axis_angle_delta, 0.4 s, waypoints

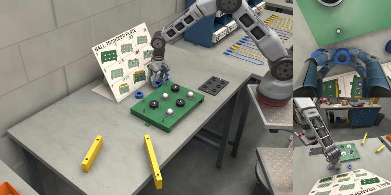R 900 -89 20, -1 0 -100, 79 62 -1, 30, tips 19 -23 147, 18 23 147, -18 23 147, -18 -23 147. Base. Camera 925 1269 892, 2 -81 -58, -100 -3 1

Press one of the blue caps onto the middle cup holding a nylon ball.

rotation: 0.52 0.24 0.82 0.3; gripper: 1.0; thumb: -0.1 1.9 -0.8; index: 0.0 -2.7 -1.1; middle: 0.0 -2.8 -1.2; ring: 0.0 2.8 -1.2
base: 0.0 0.0 0.0
